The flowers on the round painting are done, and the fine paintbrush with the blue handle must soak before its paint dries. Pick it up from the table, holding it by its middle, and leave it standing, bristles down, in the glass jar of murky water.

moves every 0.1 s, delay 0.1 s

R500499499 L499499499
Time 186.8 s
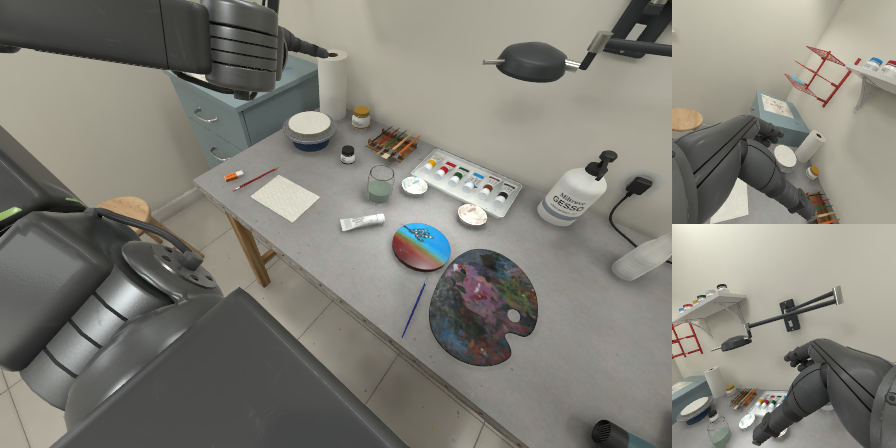C551 R607558301441542569563471572080t513490603i518589604m503590605r489590602l476588586e598602208 L484538370559538571579491439081t513510603i518411604m503410605r489410602l476412586e407509303

Lm500501500
Li498500500m500516499r500509501l500502501
Li497500500m500537488r500536496l502520506
Li496500500m501546468r502553473l505545497
Li497500500m502534464r502542457l506551473
Lm501514474r502519463l503531461
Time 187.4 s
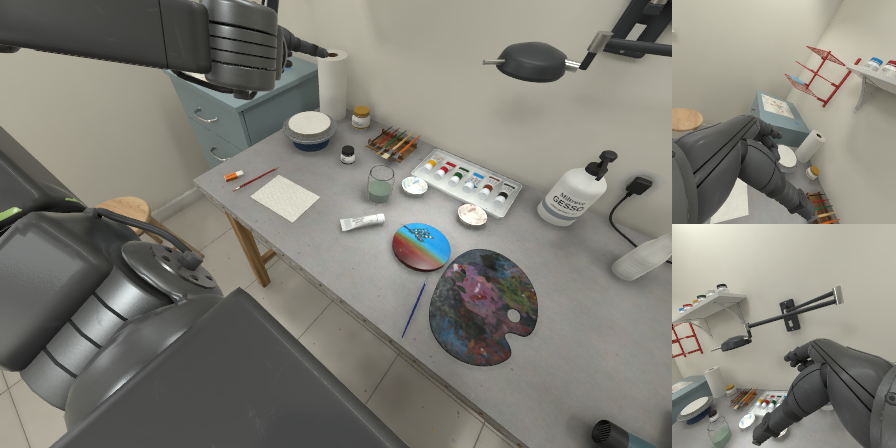C551 R607558302441543569563472572080t513490603i518589604m503590605r489590602l476588586e598602208 L484538370559538571579491439063t513510603i514411604m504460576r491464576l481459582e407509303

Lr501503482l501509472
Lm500501494l500499487
Lr500499496l501499495
L500501498499500500500
L500507498496500498500
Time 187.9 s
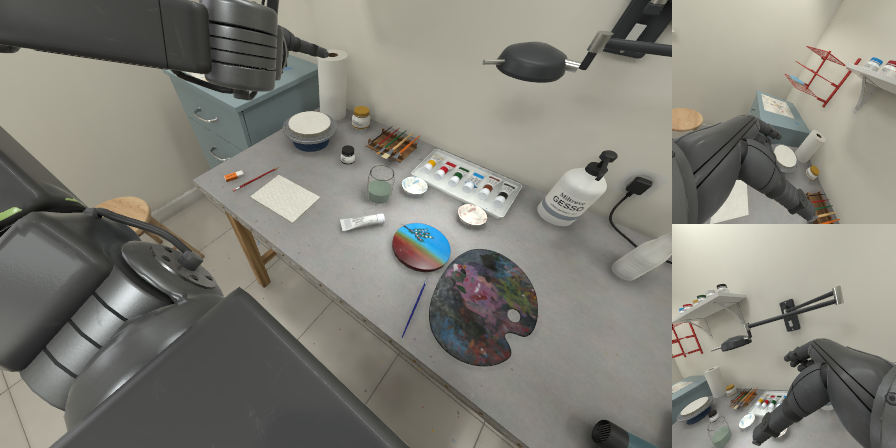C551 R607558302441543569563472572080t513490603i518589604m503590605r489590602l476588586e598602208 L484538370559538571579491439061t513511603i513411604m505464563r492466556l482467550e407509303

L501519497490501495500
L502533494482502492500e495511505
R499500499 L505547489473503487500e493516506
L510559482464504482500e492520507
L517567472456504476500e491527510
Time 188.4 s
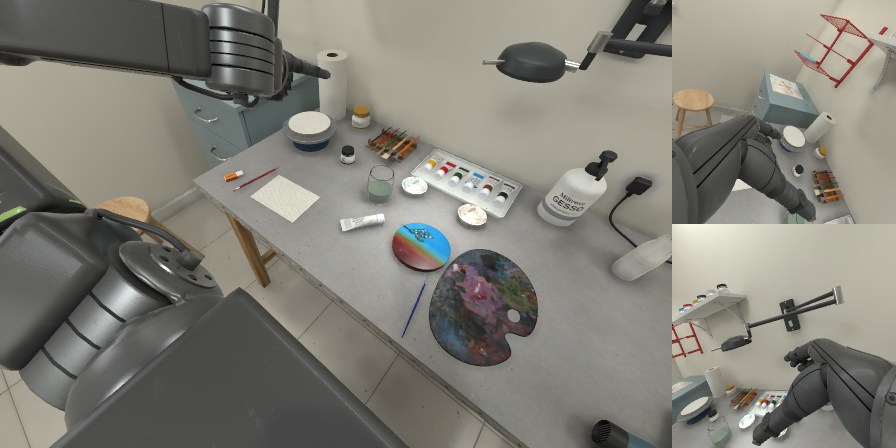C551 R607558302441543569563472572080t513490603i518589604m503590605r489590602l476588586e598602208 L486552367566547559574466442061t513511603i513411604m505464563r492466556l482467550e405514305

L526569461450505470500e491533512
L537563450444504464500e492537515
L547552442440502458500e493541517
L555536438436499453500e498545520
L560519440433495450500e502548522
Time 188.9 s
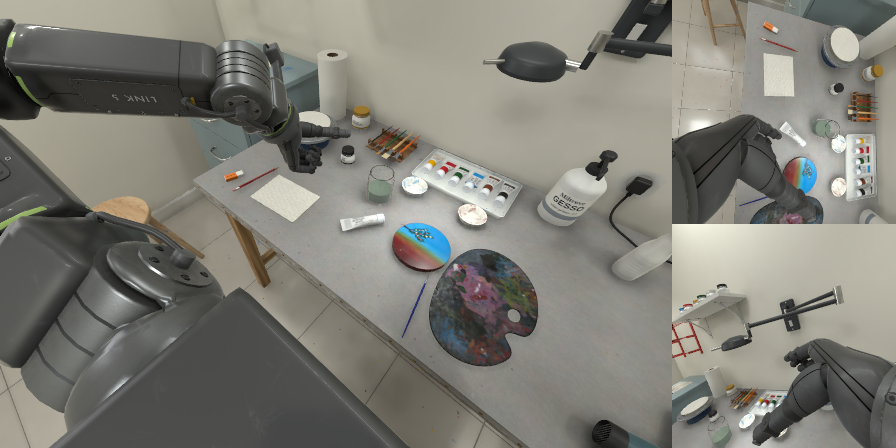C551 R607558302441543569563472572080t513490603i518589604m503590605r489590602l476588586e598602208 L501576348590537522540409489061t513511603i513411604m505464563r492466556l482467550e402528310

L561503448431489450500e505549523
L559492461430484453500e511549525
L554489477429478458500e515547526
L549493492429473466500
L544505505430470475500
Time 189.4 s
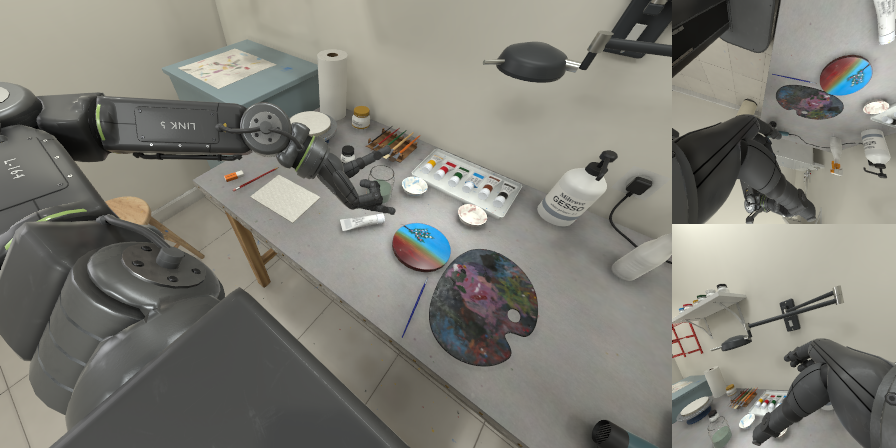C551 R607558302441543569563472572080t513490603i518589604m503590605r489590602l476588586e598602208 L524574333596497529476436573061t513511603i513411604m505464563r492466556l482467550e406546320

L539520510432469486500e528539526
L534537510435470496500e529534524
L529550504440472505500e532527523
L522560496446475513500e532524520
L515564488452479519500e529518518
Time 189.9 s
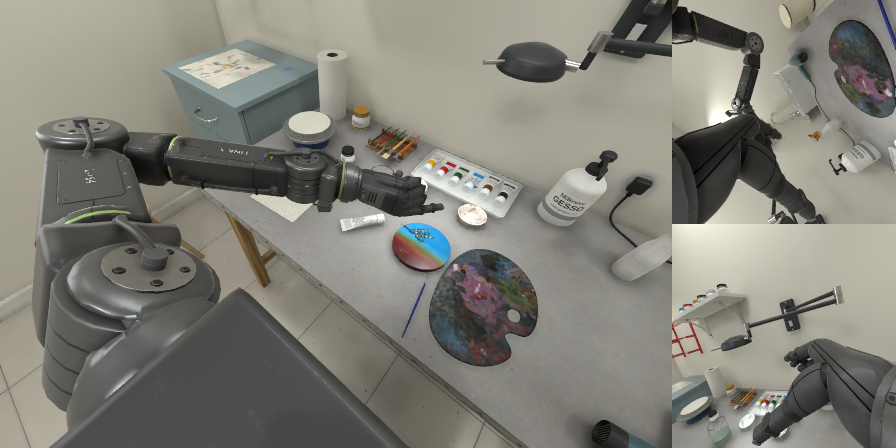C551 R607558301441543569563472572080t513490603i518589604m503590605r489590602l476588586e598602207 L538590337575535557436514576061t513511603i513411604m505464563r492466556l482467550e417560329

L509563481459484522500
L503558477465488522500
L500549476472492521500
L497538478479494517500
L497526483486497513500
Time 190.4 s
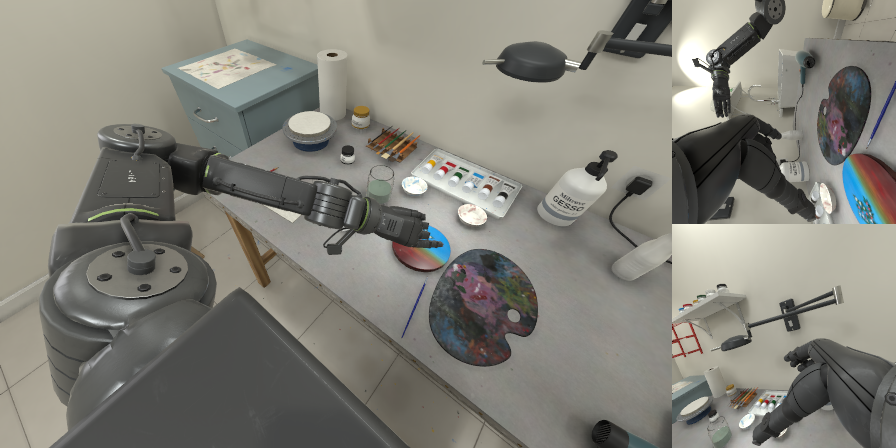C551 R607558301441543569563472572080t513490603i518589604m503590605r489590602l476588586e598602207 L538611330553572544422523558061t513511603i513411604m505464563r492466556l482467550e426564334

L497515489492498508500
hold
hold
hold
hold
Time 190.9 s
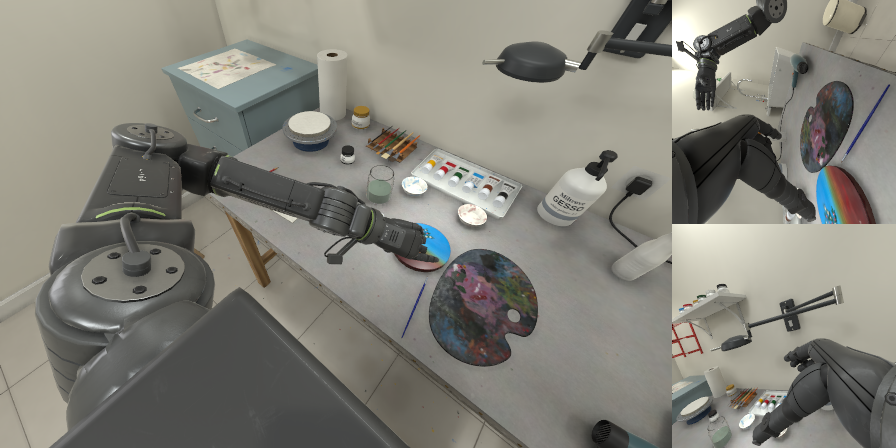C551 R607558301441543569563472572080t513490603i518589604m503590605r489590602l476588586e598602207 L537615327547579539419521555061t513511603i513411604m505464563r492466556l482467550e428564334

hold
hold
L500499498
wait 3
L501501496498500502500t500497501i500502501
L502503492497500504500t500492501i500508501
L504506488495500506500t500490498i500511497
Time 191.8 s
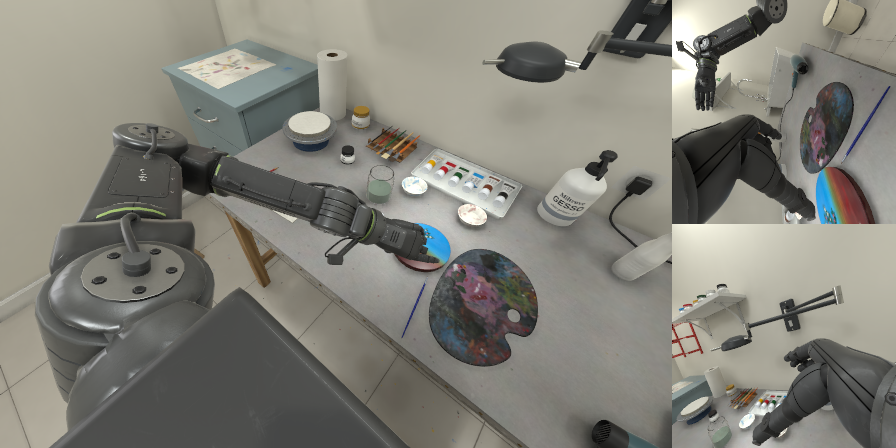C551 R607558301441543569563472572080t513490603i518589604m503590605r489590602l476588586e598602208 L538616326546580538419521554056t513507604i513414605m505464563r492466556l482467550e429565335

L506509485493500508500t500489492i500512491
L507511484492500510500t500489487i500508488
L508512484491500511500t500490489i500508489
L507513484491501511500t500488493i500510494
L507513485491500511500t501489497i501510497
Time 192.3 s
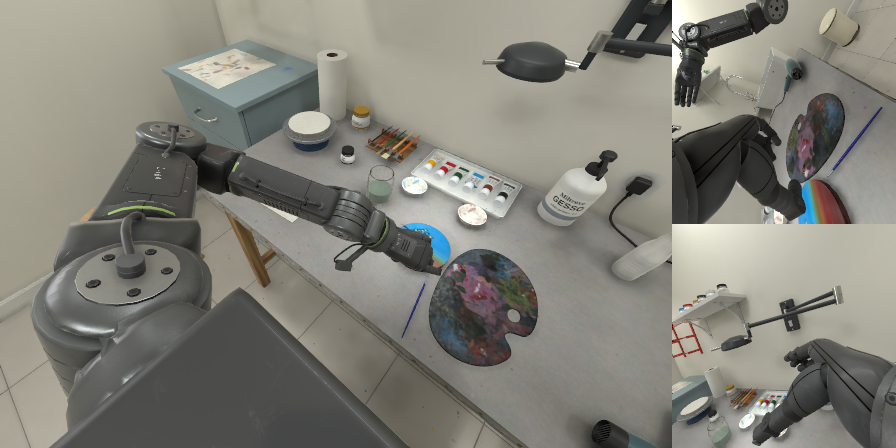C551 R607558301441543569563472572080t513490603i518589604m503590605r489590602l476588586e598602208 L540620320535589529416516553028t513489591i513433592m505464563r492466556l482467550e436566338

L506514486491500510500t501490499i501510499
L506514487491500510500t501493500i501505500
L506515488491500510500t500497500
L506516489492501511500t500500499i501505498m500500499r500500499l500500499
L505518490492500511500t500504500i500502500l500501500
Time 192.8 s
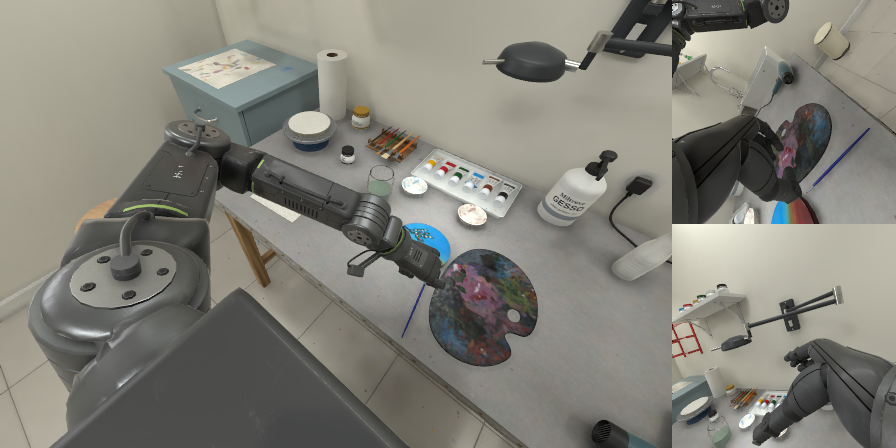C551 R607558301441543569563472572080t513490603i518589604m503590605r489590602l476588586e598602207 L542627315522596518415510551013t514479590i515443591m505464562r492466556l482467550e445567340

L505519491492500511500t500499500
L504520492492500510500t501491497i501508497m500500499r500500499l500500499
L503522493492500510500t500499500i500500501m500500501r500500501l500499500
L503523494492500509500t500497500i500502500m500500501r500500501
L502524495492500509500t500503502i499496502l500500501
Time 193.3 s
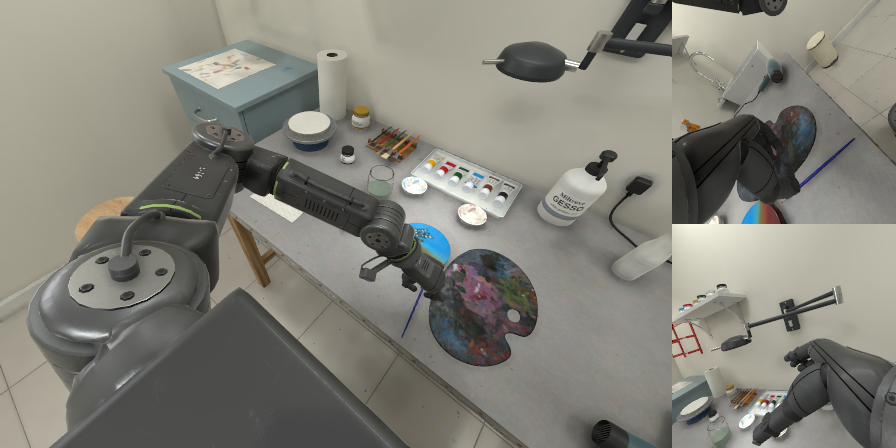C551 R607558301441543569563472572080t513490603i518589604m503590605r489590602l476588586e598602207 L544635312508599507414504551009t514476590i515446591m505464562r492466556l482467550e453569341

L502525496494500507500
L501525497495500506500
L500524498497500504500
L500522499
L500519499
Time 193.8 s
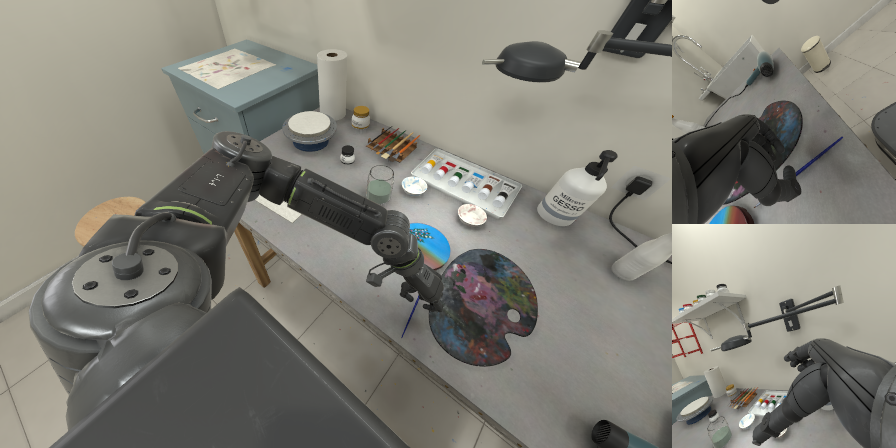C551 R607558301441543569563472572080t513490603i518589604m503590605r489590602l476588586e598602207 L544646311500600500414500550011t515478591i514444592m505464562r492466556l482467550e458573340

L499516499
L499512499
L499510499
L499507499
L500505499
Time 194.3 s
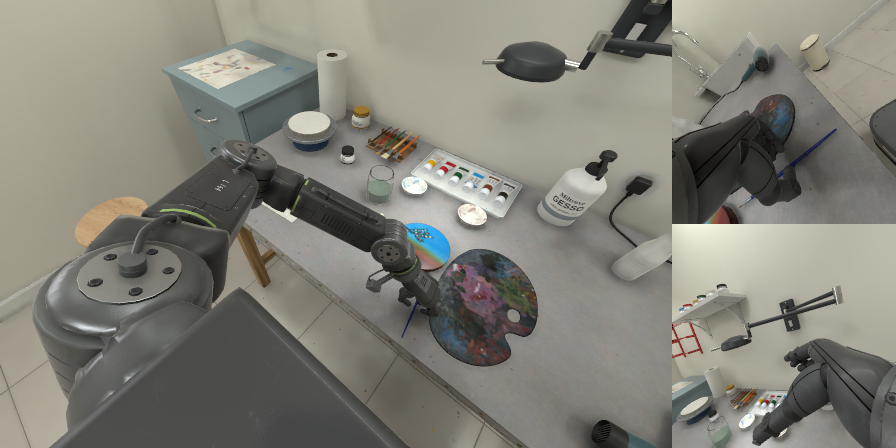C551 R607558301441542569563472572080t513490603i518589604m503590605r489590602l476588586e598602207 L544650311500600500414500550011t515478591i514444592m505464562r492466556l482467550e459576339

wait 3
R499499499
hold
hold
L499501500
L499503500500501500500
L499505499
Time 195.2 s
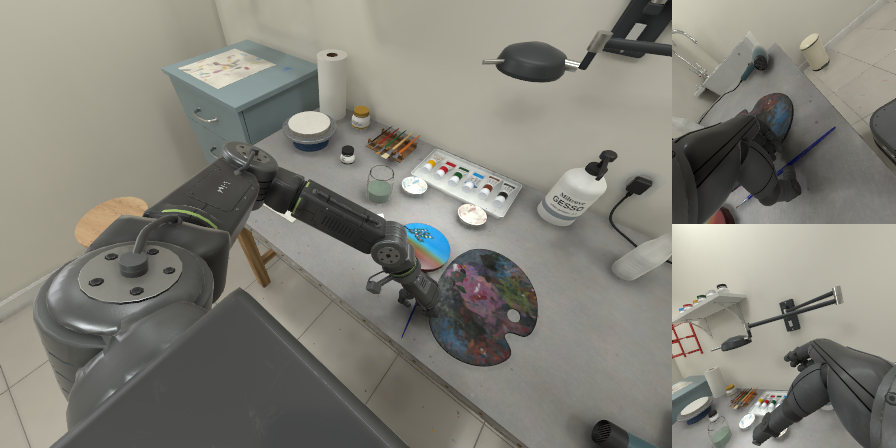C551 R607558301441542569563472572080t513490603i518589604m503590605r489590602l476588586e598602207 L544651311500600500414500550011t515478591i514444592m505464562r492466556l482467550e459577339

L499506499
L499506499
L499506499
L499506499
L499507499
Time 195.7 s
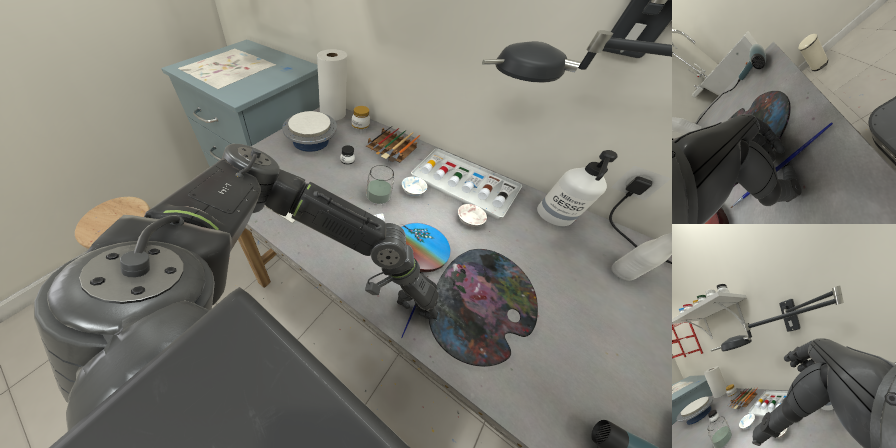C551 R607558301441542569563472572080t513490603i518589604m503590605r489590602l476588586e598602207 L544654311500600500414500551011t515478591i514444591m505464562r492466556l482467550e460578339

L499499499
Li500499501
hold
hold
hold
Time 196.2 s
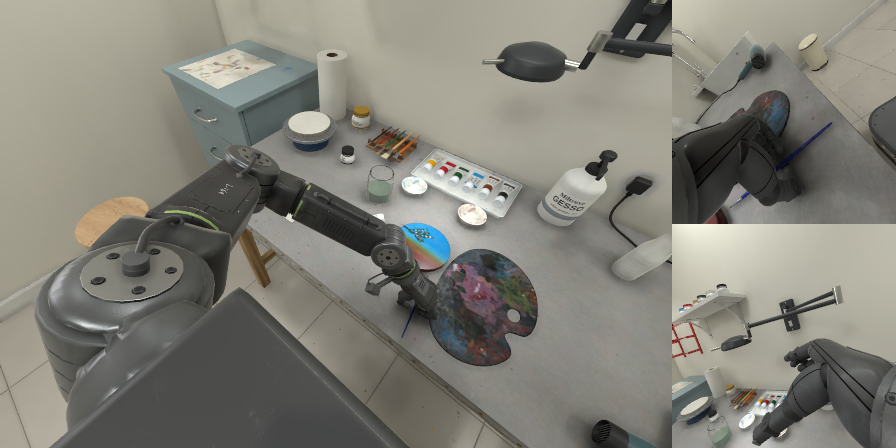C551 R607558301441542569563472572080t513490603i518589604m503590605r489590602l476588586e598602208 L544654311500600500414500551012t514478591i515444592m505464562r492466556l482467550e460578339

hold
Lt500496500i500503501
Lt500495500i500505500
Li500505500
Li501505500
Lt500499500i501505500
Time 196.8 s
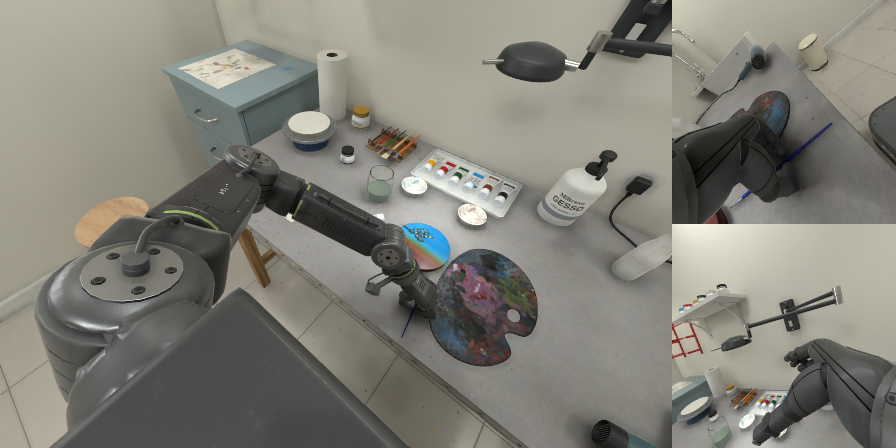C551 R607558301441542569563472572080t513490603i518589604m503590605r489590602l476588586e598602207 L544654311500600500414500551004t515473591i515449592m505464562r492466556l482467550e460578339

Lt500498500i501505500
Li500505500
Lt500497500i500505500
Lt500496500i500504500
Lt500496500
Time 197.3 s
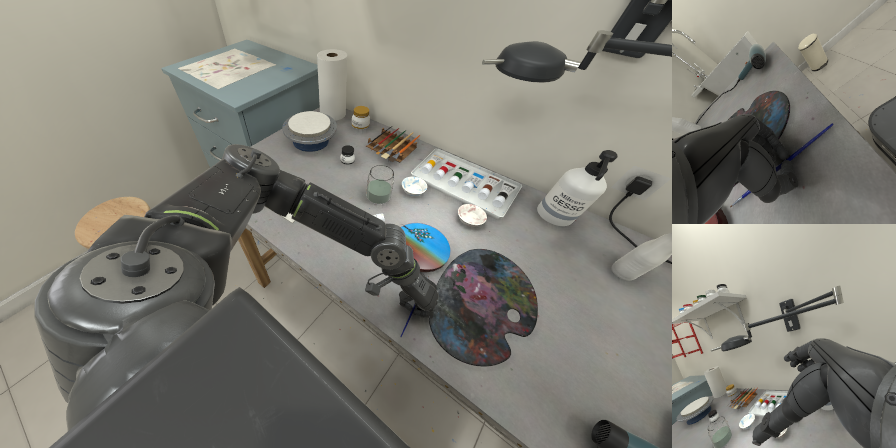C551 R607558301441542569563472572080t513490603i518589604m503590605r489590602l476588586e598602207 L544653311500600500414500551000t515470591i516456592m505464562r492466556l482467550e460578339

L499501500t500499499i500501499
Lt501497497i501504497m500500499r500500498l500500499
Lt501496497i501505497m500500497l501500498
Lr500500497
L499501499m500500497l501500498
Lm500500497r500500498l500500498
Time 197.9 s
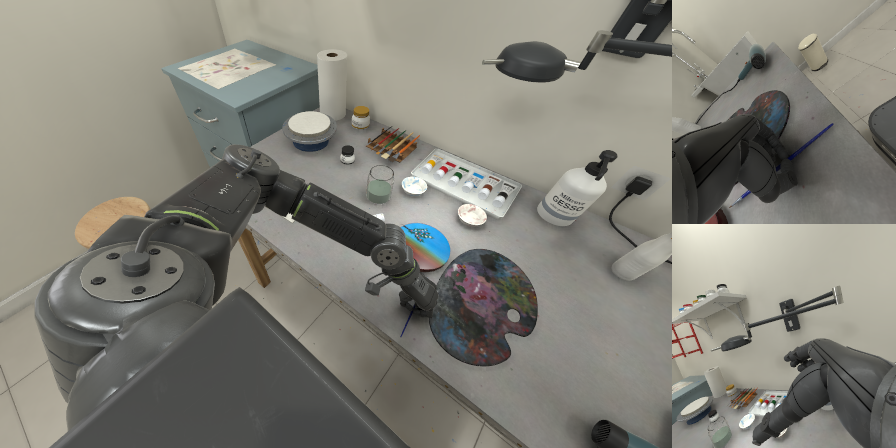C551 R607558301441542569563472572080t513490603i518589604m503590605r489590602l476588586e598602208 L544654311500600500414500551000t515469590i516456591m505464560r492466553l483467548e460578339

Lr500500498l500500498
Lm500500497r500500498l500500498
hold
Lr500499498l500499498
Lm500499499
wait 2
L499496500t500496499r500499499
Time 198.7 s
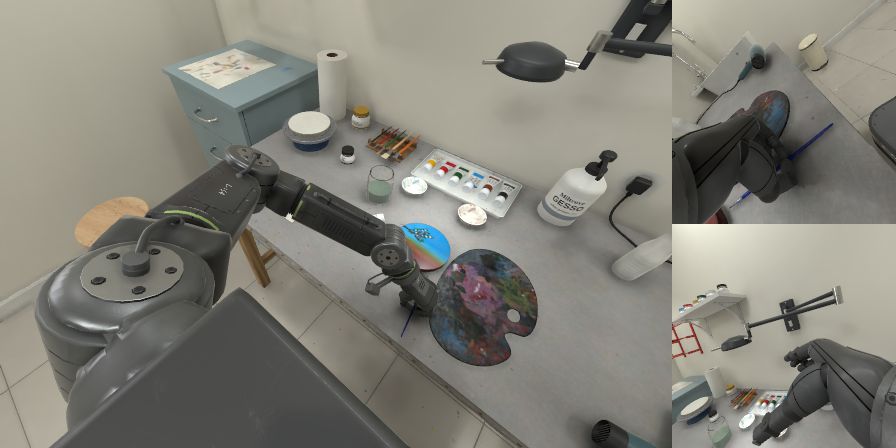C551 R607558301441542569563472572080t513490603i518589604m503590605r489590602l476588586e598602208 L544654311500600500414500551000t515470590i516456591m505463555r492466549l482466544e460578339

L499491500
L500483503500499500500
L500476505498498499500
L500471511495494498500
L499468515491490496500
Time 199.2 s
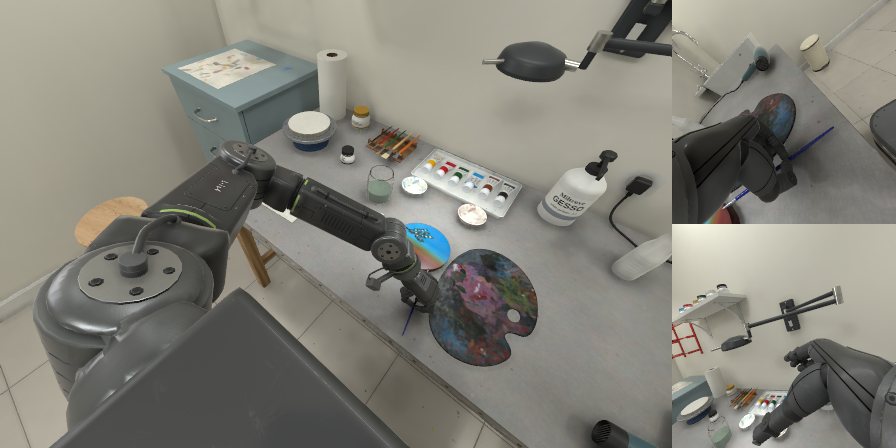C551 R607558301441542569563472572080t513490603i518589604m503590605r489590602l476588586e598602207 L544646313501600497412502548000t515469591i516457592m505463555r492465548l482466544e458575339

L499466521488486495500
L499466526486483495500
L499467529485481494500
L498469532485481494500
L498472533485481494500
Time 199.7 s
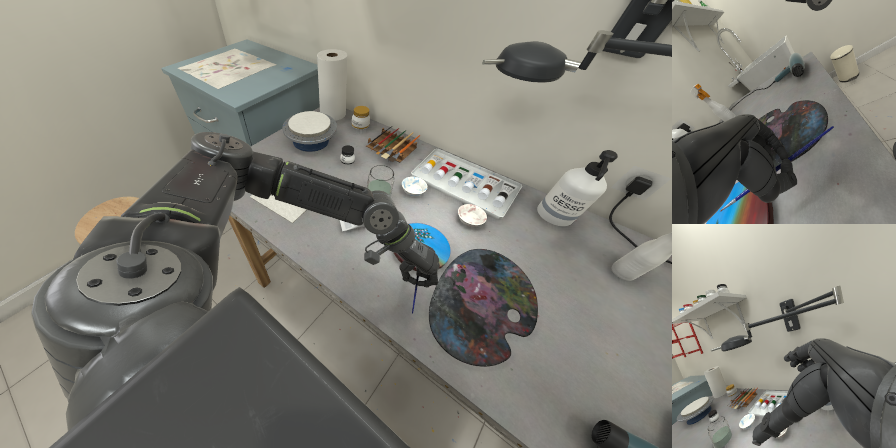C551 R607558301441542569563472572080t513490603i518589604m503590605r489590602l476588586e598602207 L544634322510598481405515528000t515469591i516457592m505463555r492465548l482466544e448572339

L498473534484481494500
L499475534484481494500
L499476535484481493500
L499477536485481493500
L498478537485481493500
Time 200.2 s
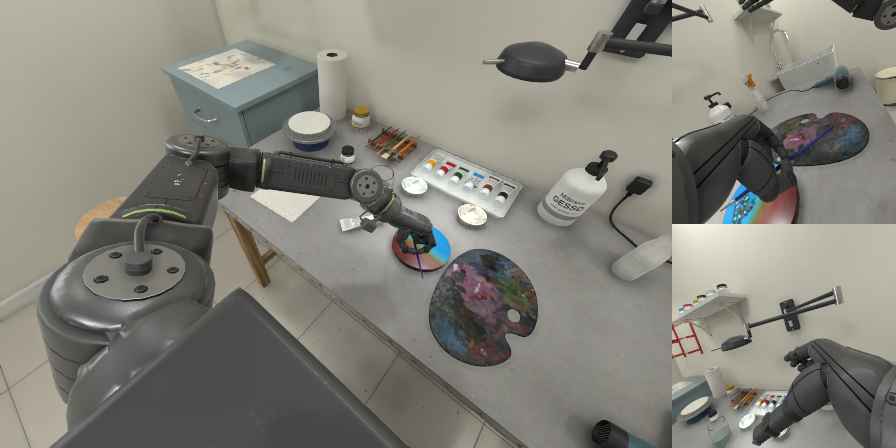C551 R607558301441542569563472572080t513490603i518589604m503590605r489590602l476588586e598602207 L544623337526589464404527495000t515469591i516457592m505463555r492465548l482466544e441571338

L498479537485481494500
L498481537484481494500e493500498
L498481537484481494500
L498482537484480494500
L498483538484480494500
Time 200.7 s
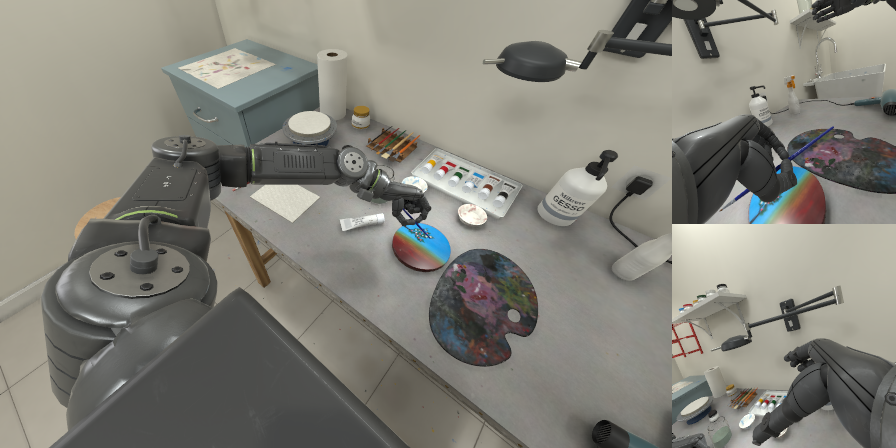C551 R607558301441543569563472572080t513490603i518589604m503590605r489590602l476588586e598602207 L544616350542579455410529468000t515469591i516457592m505463555r492465548l482466544e438571337

L499484538485480493500
L499484538485481493500
L499485538485481494500
L498485539485481494500
L498486539485481494500
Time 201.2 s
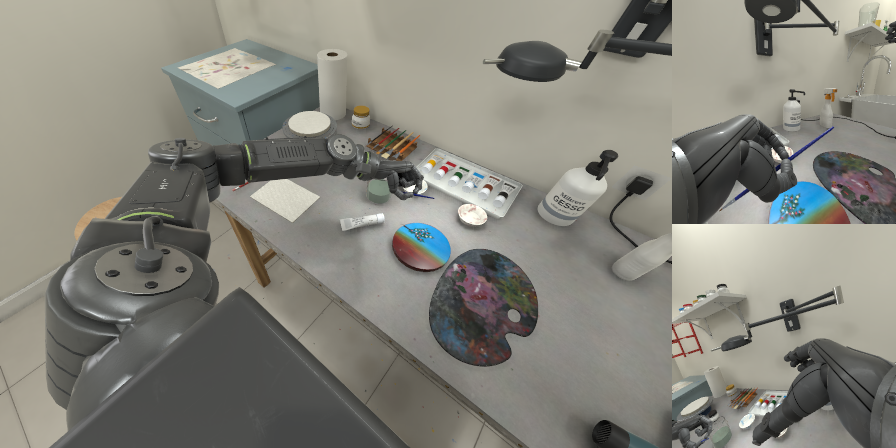C551 R607558301441543569563472572080t513490603i518589604m503590605r489590602l476588586e598602207 L545610365560565453425526440000t515469591i516456592m505463555r492465548l482466544e438572336

L498487539485481494500e505509498
L499488539485480494500
L499490540484480494500
L499490540484480493500e511507501
L499492541485480493500e513506502
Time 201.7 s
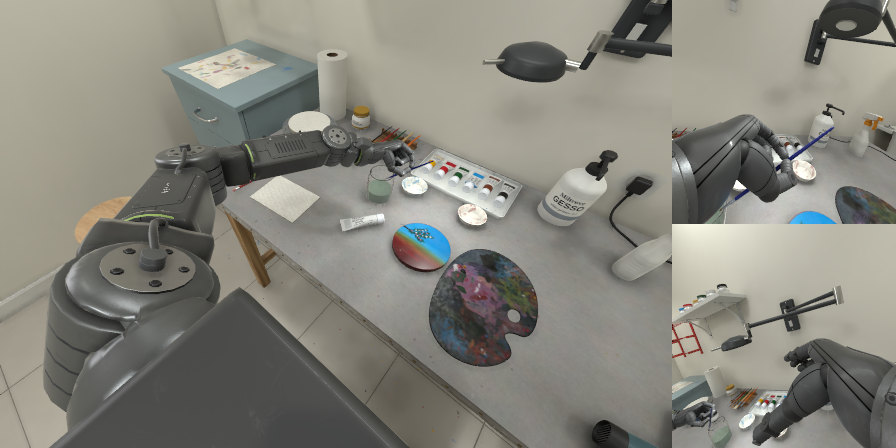C551 R607558301441543569563472572080t513490603i518589604m503590605r489590602l476588586e598602207 L545605382577549459445516418000t515469591i516456592m505463555r492465548l482466544e440575336

L499493541485481494500e515505502
L499495539487482495500
L499496535488484495500
L500498527491488496500
L500499519493491497500
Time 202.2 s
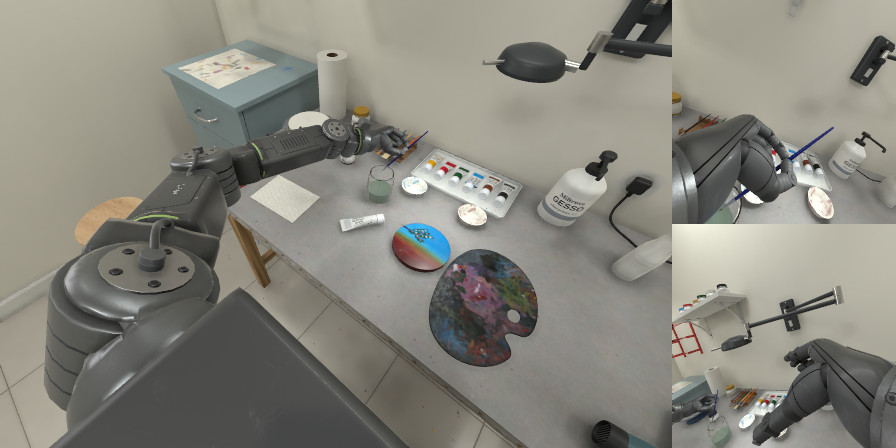C551 R607558301441543569563472572080t513490603i518589604m503590605r489590602l476588586e598602207 L545603397588537470466503406000t515469591i516456592m505463555r492465548l482466544e445576337

L500500511
L500500505
hold
hold
hold
L499504501
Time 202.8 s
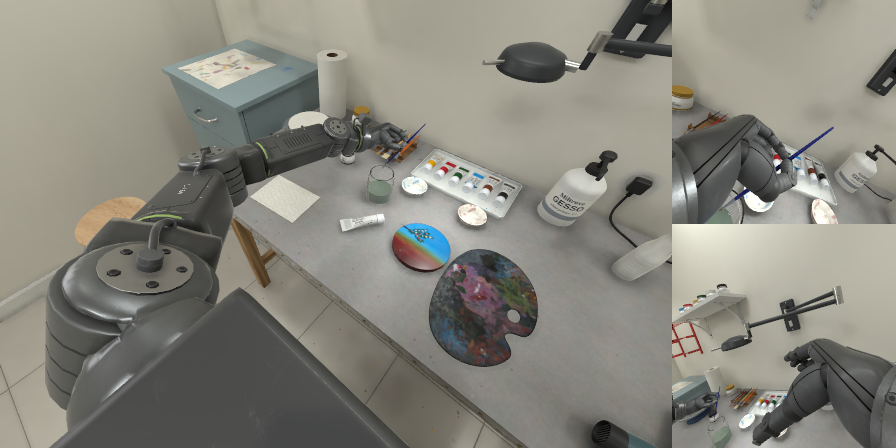C551 R607558301441543569563472572080t513490603i518589604m503590605r489590602l476588586e598602207 L545603400590534473471500404000t515469591i516456592m505463555r492465548l482466544e447577337

L498510502
L495519504500499501500
L491524505500499502500
L488528504501499503500
L486528503502500505500
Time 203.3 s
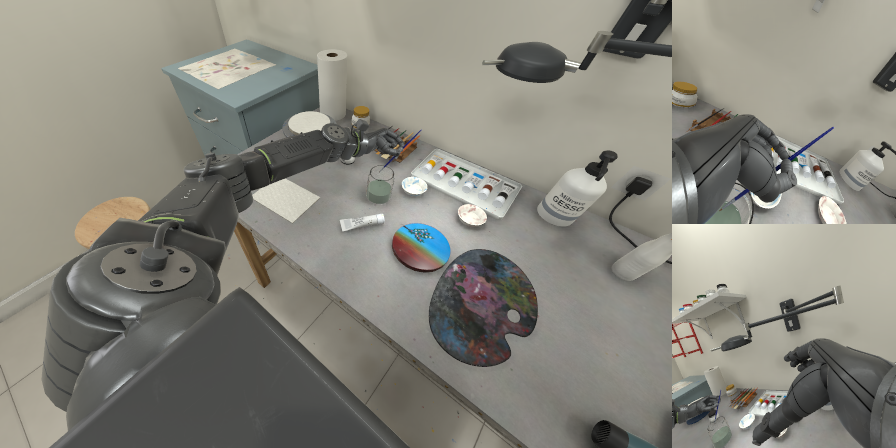C551 R607558301441543569563472572080t513490603i518589604m503590605r489590602l476588586e598602207 L542611403589536473471500404000t515469591i516456592m505463555r492465548l482466544e449581336

L485528502503500508500
L485525500504500512500
L488521499504500516500
L490517498505500519500
L493513498506500520500
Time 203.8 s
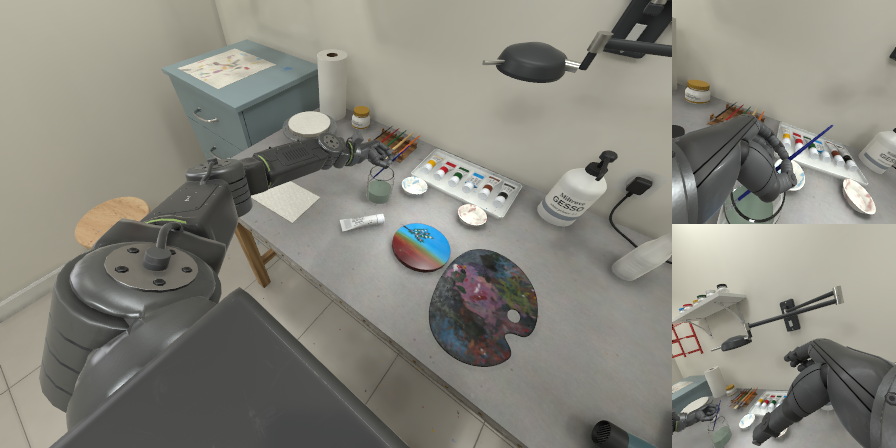C551 R607558301441543569563472572080t513490603i518589604m503590605r489590602l476588586e598602207 L537621403581553475471500404000t515469591i516456592m505463555r492465548l482466544e448580336

L495511499507500521500
L495511499507500521500
L496510500506500521500
L496509500506500519500
L496507500505500517500
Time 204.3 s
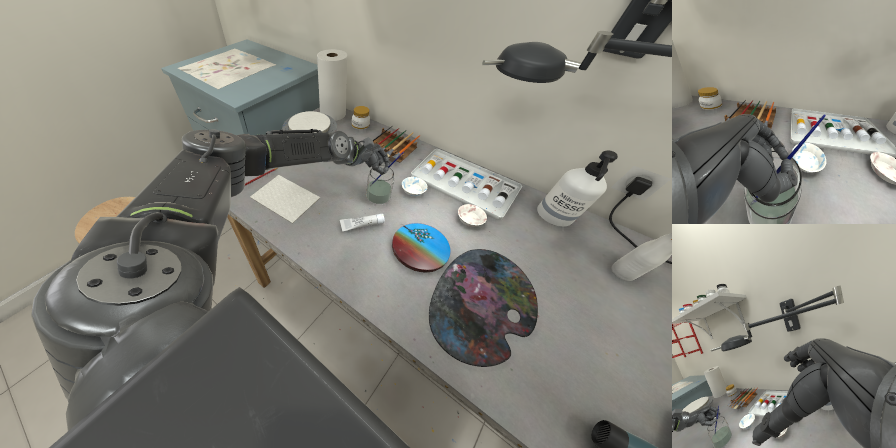C551 R607558301441543569563472572080t513490603i518589604m503590605r489590602l476588586e598602207 L536626403565573480471500404000t515469591i516456592m505463555r492465548l482466544e450568341

L497505500504500513500
L498503499503500510500
hold
L500500499
hold
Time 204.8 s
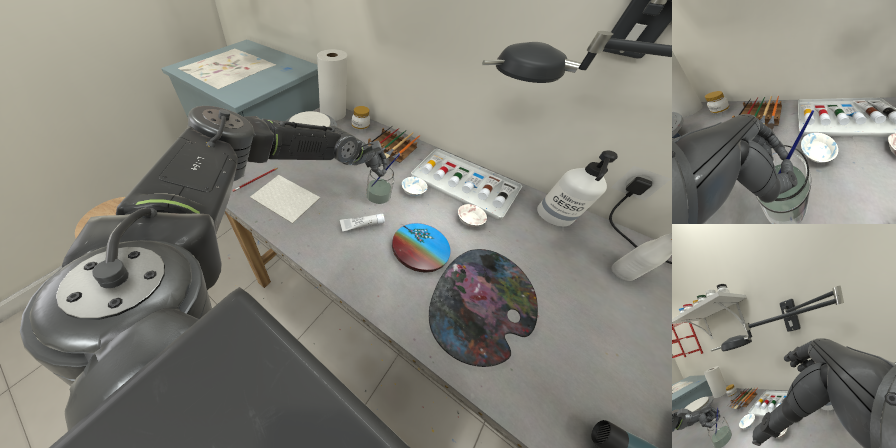C551 R607558301441543569563472572080t513490603i518589604m503590605r489590602l476588586e598602207 L535628403555582483471500404000t515470591i516456592m505463555r492465548l482466544e452563342

hold
hold
Lt500497499i501504498
Lt500499499i500501499
Lt500501500i500499500
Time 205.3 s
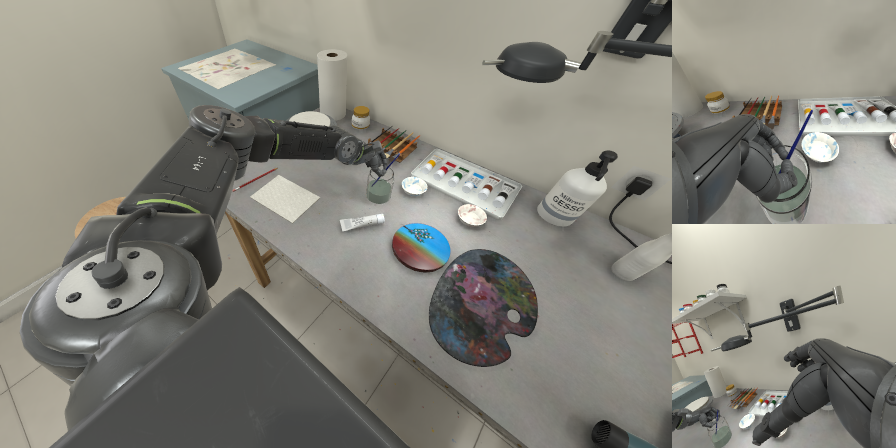C551 R607558301441543569563472572080t513490603i518589604m503590605r489590602l476588586e598602207 L535628404555582483471500404000t515470591i516456592m505463555r492465548l482466544e453563342

Lt500501500
Lt500503500i499496500m500500501r500500501l500500501
Lt500507501i499490500m500501503
Lt500505500m500502504r500500502
Lt500502500m500502504r500503503l500500501
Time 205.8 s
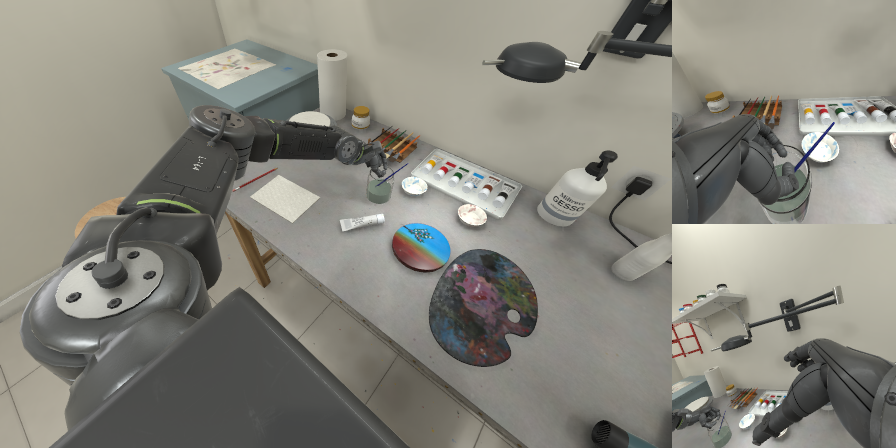C551 R607558301441543569563472572080t513490603i518589604m503590605r489590602l476588586e598602207 L535628404555582483471500404007t515475591i515448592m505464557r492465550l482466545e453563342

Lt500500499m500499504r500502503l501502503
Lm500499503r500501503
L499498498t500502500i500498500m500499502r500500502l500501502
L498493499500500501500t499508501i499492500l500500502
L495487500501500502500t498513501i498487499m500500501r500500501
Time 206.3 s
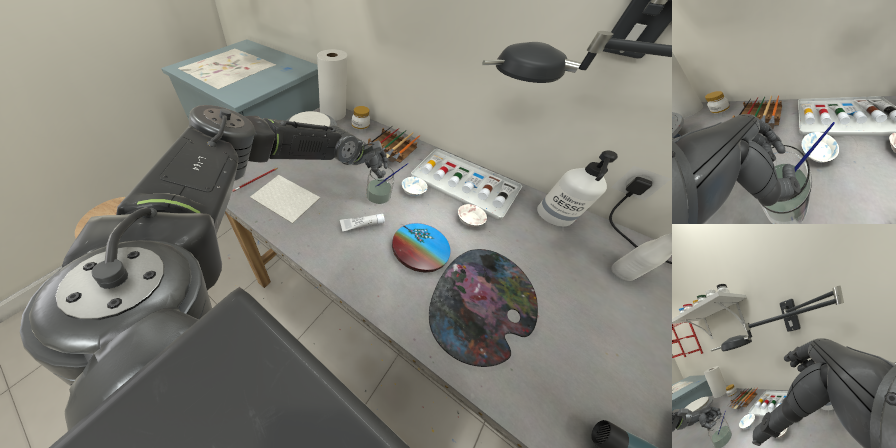C551 R607558301441543569563472572080t513490603i518589604m503590605r489590602l476588586e598602207 L534628404555582483471500404012t514478591i515443592m505464562r492467554l482468548e452562342

L490477501501500503500t497511500
L484468503501500504500r500499501
L476460505501500504500t500503499
L470455507502500505500l500500501e475476497
L467456508502500505500
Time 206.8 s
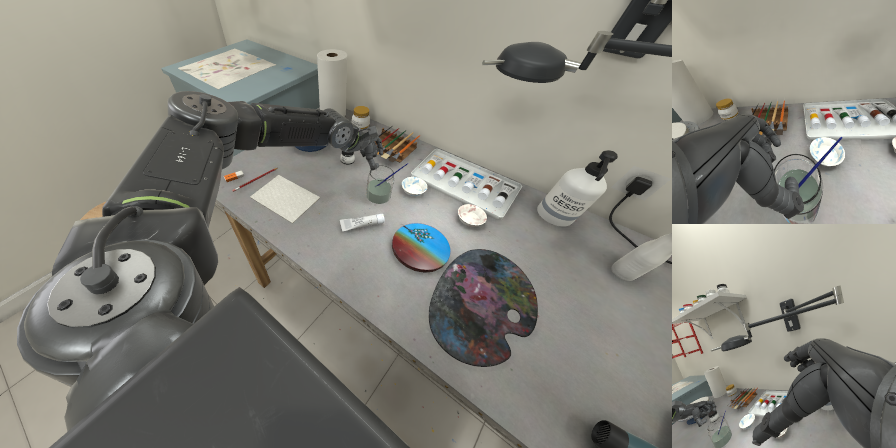C551 R607558301441542569563472572080t513490603i518589604m503590605r489590602l476588586e598602207 L528616406551585485471500404029t513489591i513432591m505464562r492466555l482468550e445555342

L468461508501500505500
L473470506
L479478505500500502500
L487487502
L493492501501500501500
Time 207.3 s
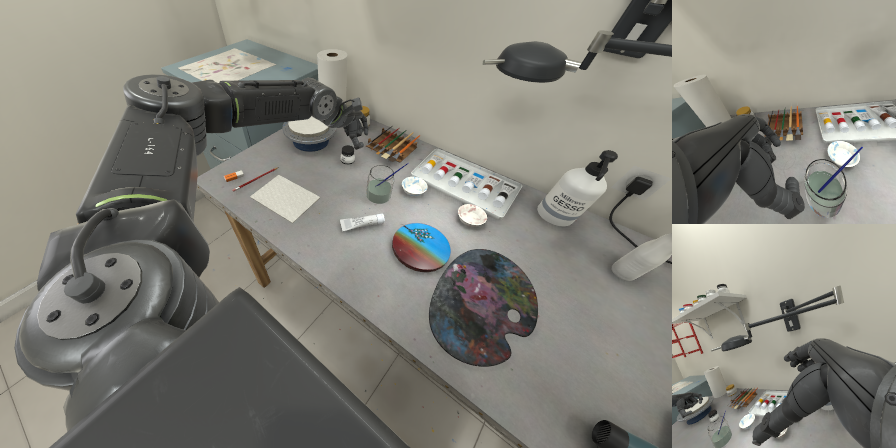C551 R607558301441543569563472572080t513490603i518589604m503590605r489590602l476588586e598602207 L517605409547587486472500404029t513490591i513432591m505464562r492466555l482468550e438550340

hold
hold
hold
hold
hold
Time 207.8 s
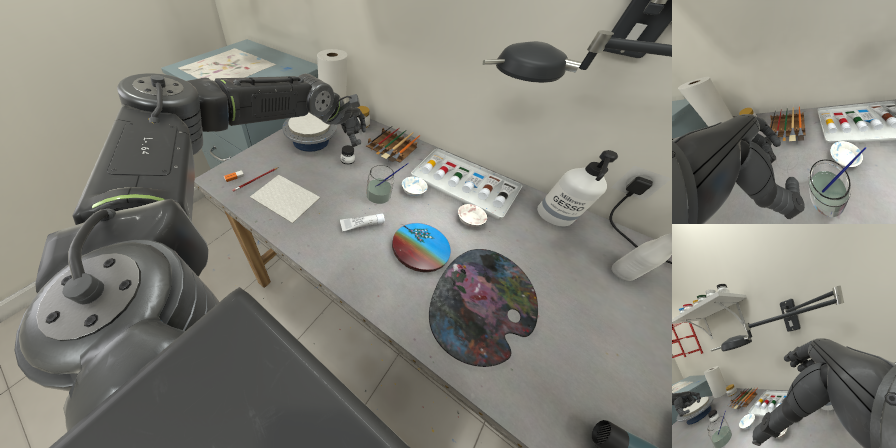C551 R607558301441543569563472572080t513490603i518589604m503590605r489590602l476588586e598602207 L517604409546588486471500404029t513490591i513432591m505464562r492466555l482468550e438550340

hold
hold
hold
hold
